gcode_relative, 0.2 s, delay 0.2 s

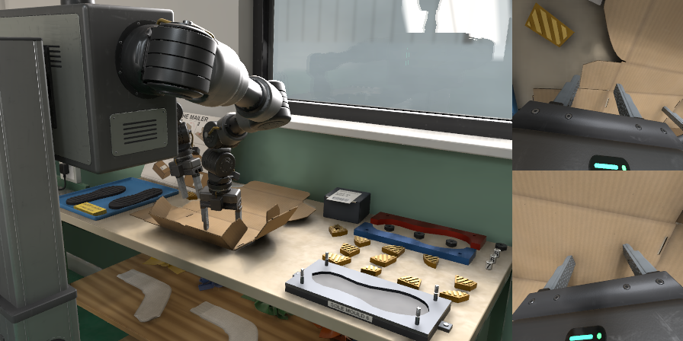R 491 66 816, 12 6 -99, 44 -90 0, 88. L 577 292 847, 9 -21 -97, 5 -97 22, 63. Base. Camera -444 -859 1346, 73 63 -26, 65 -76 1

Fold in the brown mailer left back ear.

T1 G91 G1 X0.0 Y0.0 Z0.0 A0.0 B0.0 C0.0 S88.7
T2 G91 G1 X0.3 Y0.6 Z-0.1 A-0.1 B0.2 C0.0 S65.9
